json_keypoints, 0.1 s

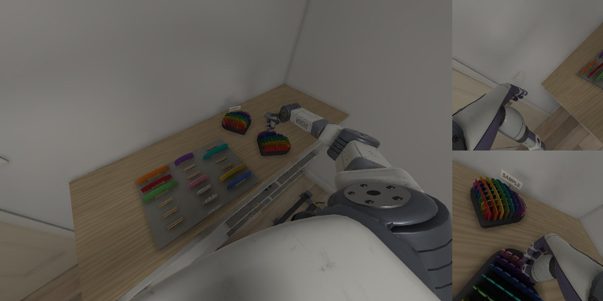R 611 -574 58, -5 6 -100, 95 -29 -7, 0, tips 16 41 124, 21 53 123, 4 52 124, -10 41 67, -21 38 63. L 357 513 489, 0 0 -100, -100 0 0, 96, tips 15 12 123, 21 -106 124, 4 -106 125, -13 -107 122, -28 -104 102. Base. Head -26 50. Camera 118 -34 688, 57 -28 -77, -44 -90 0
{"right": {"points": [617.1, -581.5, 177.9, 601.3, -571.1, 59.0, 620.4, -576.9, 57.6], "thumb": [15.9, 40.8, 123.8], "index": [21.5, 53.4, 123.0], "middle": [4.2, 52.5, 123.9], "ring": [-10.1, 41.0, 67.1], "little": [-20.9, 37.9, 62.5]}, "left": {"points": [357.1, 512.9, 609.1, 299.1, 512.8, 489.1, 415.1, 512.8, 489.1], "thumb": [15.0, 12.0, 123.1], "index": [21.1, -105.7, 124.2], "middle": [4.0, -106.2, 125.3], "ring": [-12.6, -106.9, 121.5], "little": [-28.2, -104.4, 102.2]}, "base": [0.0, 0.0, 0.000], "head": [-0.460, 0.879]}

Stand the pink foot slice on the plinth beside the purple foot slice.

{"right": {"points": [617.2, -581.5, 177.4, 601.4, -571.2, 58.5, 620.5, -577.0, 57.1], "thumb": [17.1, 51.6, 119.8], "index": [20.8, 46.9, 120.3], "middle": [4.6, 48.2, 122.1], "ring": [-10.7, 40.3, 66.7], "little": [-21.3, 37.7, 62.8]}, "left": {"points": [357.3, 512.9, 609.0, 299.3, 512.9, 489.0, 415.3, 512.9, 489.0]}, "head": [-0.459, 0.879]}
